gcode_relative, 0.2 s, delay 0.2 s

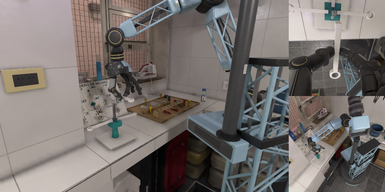R 291 548 277, 3 -10 -99, 41 -91 10, 4, tips 0 -15 175, 30 95 176, 0 12 178, -30 94 176. Base. Camera -502 727 503, 90 -34 -27, -35 -94 1

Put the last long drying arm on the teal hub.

G91 G1 X-0.1 Y0.0 Z-29.1 A-0.3 B0.0 C-0.2 S0.0
